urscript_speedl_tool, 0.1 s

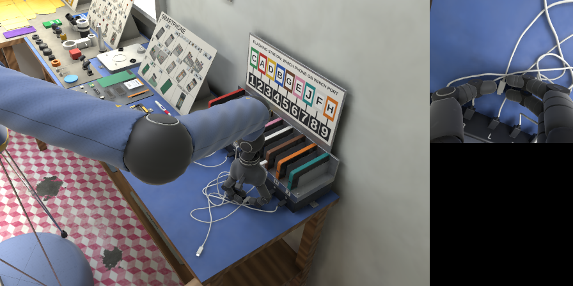R 114 994 856, 2 100 2, -87 1 49, 16, tips 0 -20 158, 15 17 159, -15 19 160. Base. Camera 1001, 1 66 75, 100 -1 0

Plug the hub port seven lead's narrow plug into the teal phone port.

speedl(in_tool([0.024, -0.005, 0.002, 0.00, 0.00, 0.00]), a=5)
rq_move(227)
set_thumb([0.000, 0.000, 0.000])
set_index([0.000, 0.008, 0.010])
set_middle([0.000, 0.000, 0.000])
set_base([0.000, 0.000, 0.00])
